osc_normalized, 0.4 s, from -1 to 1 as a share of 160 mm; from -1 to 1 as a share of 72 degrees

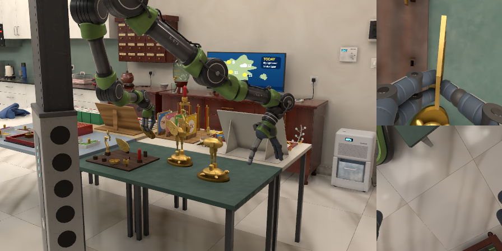R 629 -258 939, 0 0 -100, 100 0 0, 126, tips 0 -75 146, 12 74 147, -12 74 147. L 504 635 889, 9 19 -98, 88 44 16, 0, tips 0 7 145, 12 -8 146, -12 -8 147. Base. Camera -312 -1371 1377, 46 86 -21, 88 -47 1

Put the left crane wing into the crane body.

[0.000, 0.000, 0.000, 0.000, 0.000, 0.000, -1.00, 0.000, 0.000, 0.000, 0.000, 0.000, 0.000, 0.000, 0.000, 0.000, 0.209, -0.031, 0.265, 0.084, -0.198, -0.019, 1.00, 0.000, 0.000, 0.000, 0.000, 0.000, 0.000, 0.000, 0.000, 0.000, 0.000, 0.000, 0.000]
